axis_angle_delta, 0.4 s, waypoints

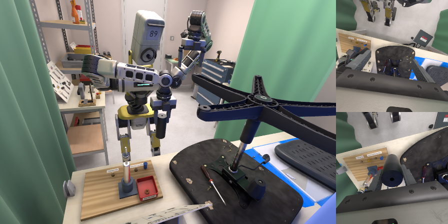R 406 23 300, 0 0 -100, 1 100 0, 48. L 261 211 533, 0 0 -100, 0 100 0, 110. Base. Camera 1002 -207 707, -80 35 -49, 35 93 9

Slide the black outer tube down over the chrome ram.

right position: 2.4 -3.8 8.2; rotation: -0.46 -0.83 -0.30 0.2; gripper: 3.8
left position: 0.0 0.0 0.0
base: 0.0 0.0 0.0
